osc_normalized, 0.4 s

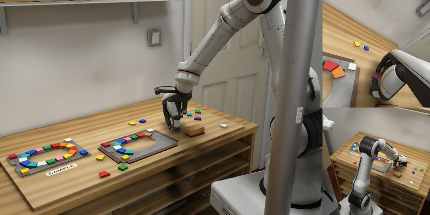R 631 115 14, 0 -1 -100, 100 -9 0, 14, tips 24 41 155, 25 92 157, 9 61 105, -14 57 94, -30 56 84. Base. Camera -536 608 550, 88 -34 -33, -36 -93 -1

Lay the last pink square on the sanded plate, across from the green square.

[0.001, 0.003, -0.038, -0.002, 0.005, -0.010, 0.79, 0.000, 0.000, 0.000, 0.000, 0.000, 0.000, 0.000, 0.000, 0.000, 0.000, 0.000, 0.000, 0.000, 0.000, 0.000, 0.000, 0.000, 0.000]
